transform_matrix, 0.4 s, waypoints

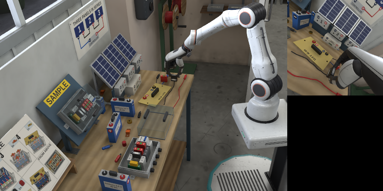R 467 -427 91, 0 -1 -100, 92 -39 0, 18, tips 21 38 177, 22 93 178, 9 62 94, -14 58 84, -30 58 76. Base. Camera 660 1188 1102, 1 -81 -58, -99 5 -9
matrix: 0.386 0.922 -0.005 0.467 0.922 -0.386 -0.006 -0.427 -0.007 -0.002 -1.000 0.091; gripper: 0.018; thumb: 0.021 0.038 0.177; index: 0.022 0.093 0.178; middle: 0.009 0.062 0.094; ring: -0.014 0.058 0.084; little: -0.030 0.058 0.076
base: 0.000 0.000 0.000

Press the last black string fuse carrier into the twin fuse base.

matrix: 0.385 0.923 -0.009 0.505 0.923 -0.385 -0.004 -0.336 -0.007 -0.007 -1.000 0.106; gripper: 0.003; thumb: 0.024 0.065 0.169; index: 0.026 0.067 0.169; middle: 0.009 0.063 0.090; ring: -0.015 0.059 0.080; little: -0.030 0.059 0.073
